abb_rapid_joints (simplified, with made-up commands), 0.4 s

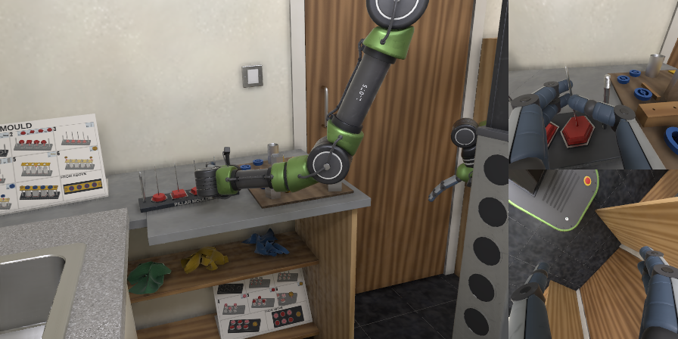R joints -37 -42 129 -4 -109 -2, 179 -159 824, 26 16 -95, 72 62 30, 126, tips 0 -75 146, 12 74 147, -12 74 147. L joints 46 15 67 78 -98 -10, 605 440 946, 96 -23 -14, -25 -96 -13, 0, tips 0 -21 124, 12 -38 147, -12 -38 147. Torso joints 678. Base. Camera -605 881 1384, 86 -39 -33, -43 -90 -6
T_ROB_R: MoveAbsJ [-37.2,-42.4,128.9,-3.6,-108.5,-2.5], v10, fine, tool0;
T_ROB_R: g_MoveTo 126.1;
T_ROB_R: Set_thumb [0.0,-74.9,145.6];
T_ROB_R: Set_index [11.5,73.7,146.7];
T_ROB_R: Set_middle [-11.5,73.7,146.7];
T_ROB_L: MoveAbsJ [46.0,15.3,67.4,77.8,-98.3,-9.8], v10, fine, tool0;
T_ROB_L: g_MoveTo 0.0;
T_ROB_L: Set_thumb [0.0,-21.4,124.4];
T_ROB_L: Set_index [11.5,-37.6,146.6];
T_ROB_L: Set_middle [-11.5,-37.6,146.9];
Set_torso [677.5];
Set_base [0.0,0.0,0.0];

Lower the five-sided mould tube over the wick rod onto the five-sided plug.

T_ROB_R: MoveAbsJ [-37.2,-42.4,128.9,-3.6,-108.5,-2.4], v10, fine, tool0;
T_ROB_R: Set_thumb [0.0,-74.8,145.6];
T_ROB_R: Set_index [11.5,73.6,146.8];
T_ROB_R: Set_middle [-11.5,73.6,146.8];
T_ROB_L: MoveAbsJ [49.2,13.8,72.5,78.1,-102.1,-6.9], v60, fine, tool0;
T_ROB_L: g_MoveTo 0.2;
T_ROB_L: Set_thumb [0.0,-21.5,125.0];
T_ROB_L: Set_index [11.5,-37.3,147.1];
T_ROB_L: Set_middle [-11.5,-37.1,147.1];
